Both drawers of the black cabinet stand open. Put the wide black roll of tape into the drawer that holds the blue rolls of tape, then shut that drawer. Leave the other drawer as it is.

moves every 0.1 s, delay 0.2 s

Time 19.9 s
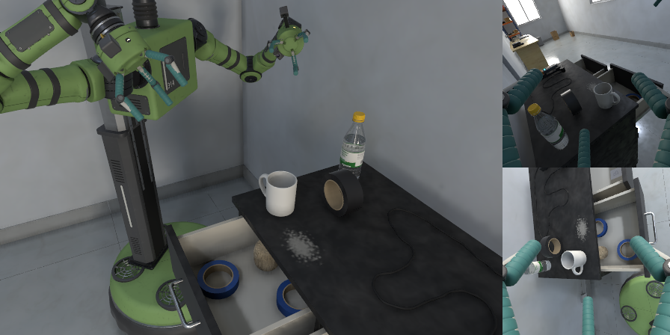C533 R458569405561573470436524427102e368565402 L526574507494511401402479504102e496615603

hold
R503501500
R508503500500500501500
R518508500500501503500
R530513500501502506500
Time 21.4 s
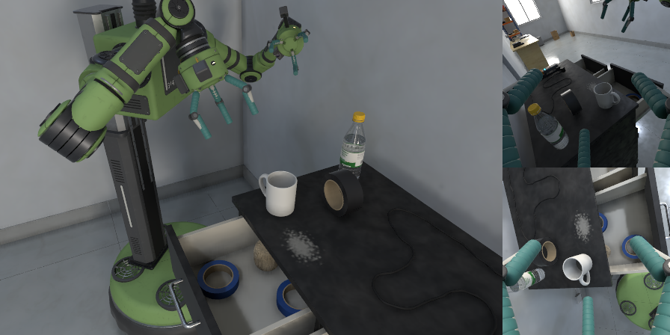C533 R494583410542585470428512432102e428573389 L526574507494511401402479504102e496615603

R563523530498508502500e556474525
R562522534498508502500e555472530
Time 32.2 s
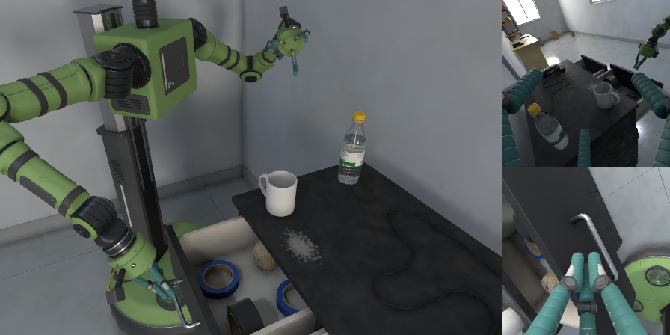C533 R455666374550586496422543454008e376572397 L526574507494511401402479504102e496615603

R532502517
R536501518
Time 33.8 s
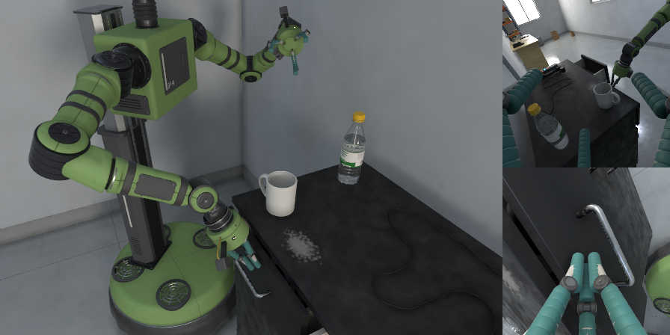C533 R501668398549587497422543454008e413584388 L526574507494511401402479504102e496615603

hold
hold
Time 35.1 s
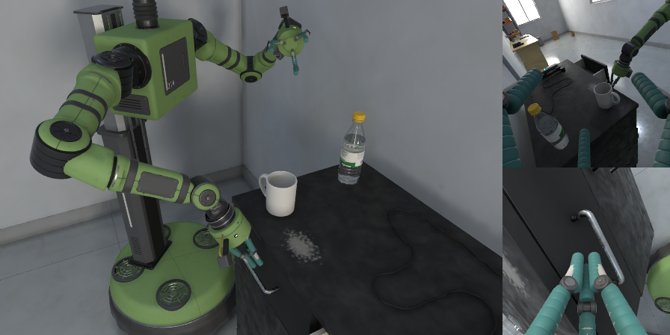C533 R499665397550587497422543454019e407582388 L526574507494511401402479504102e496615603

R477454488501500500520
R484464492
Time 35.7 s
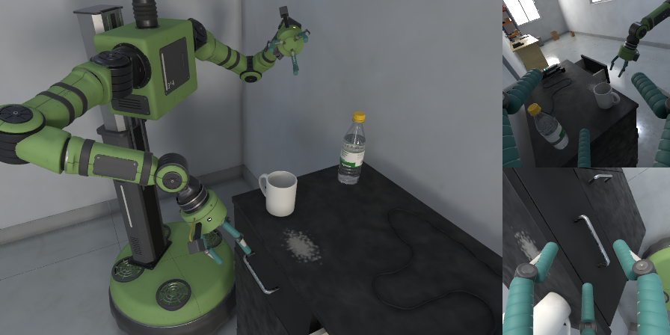C533 R488647391550587498422543454071e393577390 L526574507494511401402479504102e496615603

R500499500
hold
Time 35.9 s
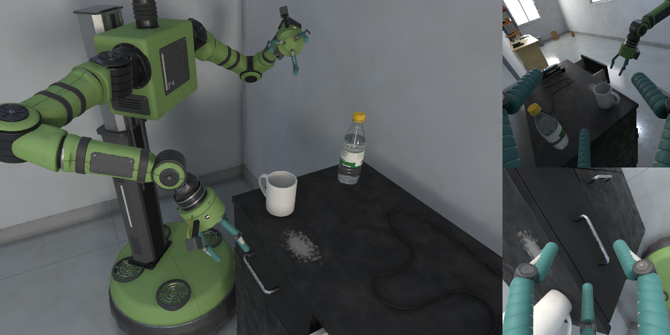C533 R488647391550587498422543454071e392577390 L526574507494511401402479504102e496615603

hold
hold
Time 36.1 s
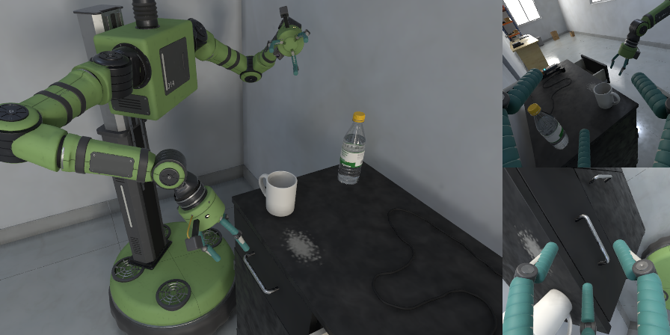C533 R488646391550587498422543454071e392577390 L526574507494511401402479504102e496615603

hold
hold
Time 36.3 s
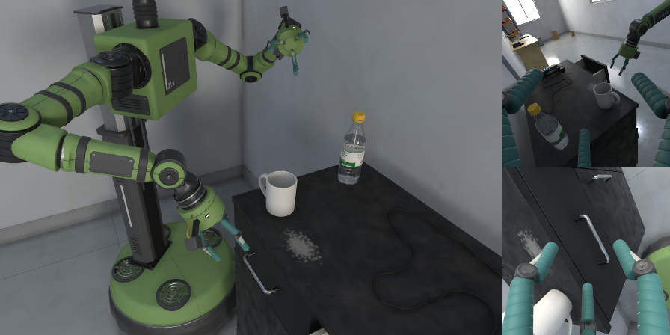C533 R488646391550587498422543454071e392577390 L526574507494511401402479504102e496615603

hold
hold
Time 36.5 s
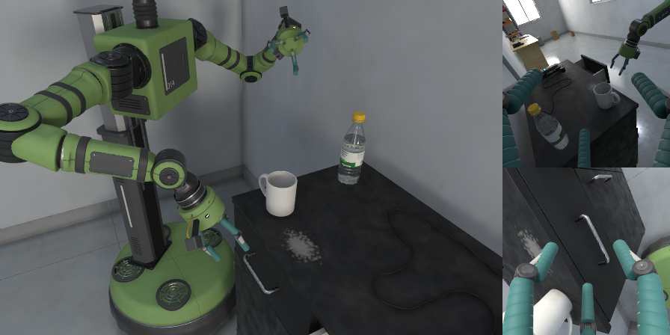C533 R488646391550587498422543454071e392577390 L526574507494511401402479504102e496615603

hold
hold
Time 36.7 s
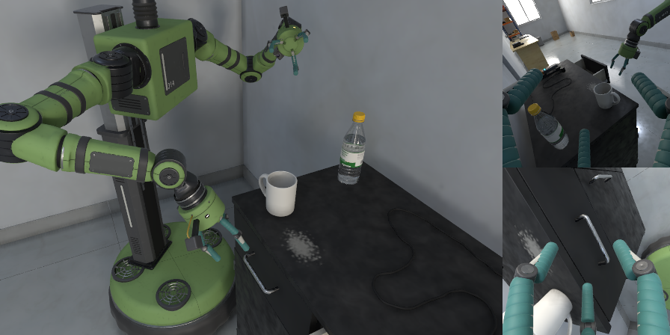C533 R488646391550587498422543454071e392577390 L526574507494511401402479504102e496615603

done
